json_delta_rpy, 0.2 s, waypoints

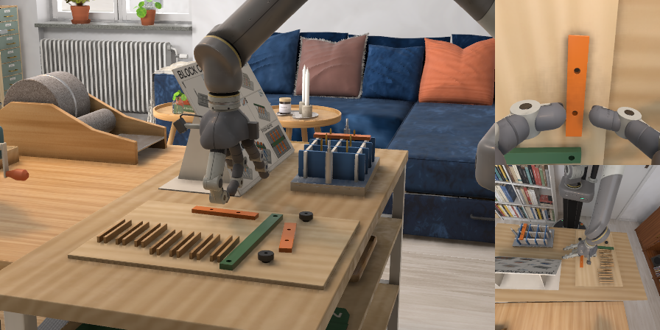R 618 159 825, 0 -5 -100, 8 -100 5, 22, tips 0 -23 158, 30 125 157, 0 22 160, -30 124 157. Camera -26 1428 1264, 41 -87 -26, -90 -43 -1

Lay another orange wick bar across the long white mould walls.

{"arm": {"position": {"x": -0.5, "y": -0.7, "z": -12.1}, "thumb": {"thumb_x": 0.0, "thumb_y": 0.3, "thumb_z": 0.0}, "index": {"index_x": 0.0, "index_y": -0.1, "index_z": 0.1}, "middle": {"middle_x": 0.0, "middle_y": -0.3, "middle_z": 0.0}, "ring": {"ring_x": 0.0, "ring_y": -0.3, "ring_z": 0.4}}}
